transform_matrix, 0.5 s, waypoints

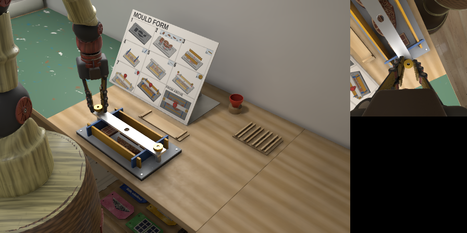R 170 426 82, 0 0 -100, -97 -23 1, 27. Base. Camera 319 -649 834, 8 79 -60, 100 -10 1
matrix: 0.235 -0.972 -0.004 0.170 -0.972 -0.235 -0.005 0.426 0.003 0.005 -1.000 0.082; gripper: 0.027
base: 0.000 0.000 0.000

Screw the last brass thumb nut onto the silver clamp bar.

matrix: -0.096 -0.995 -0.006 0.170 -0.995 0.096 -0.005 0.426 0.006 0.006 -1.000 0.081; gripper: 0.037
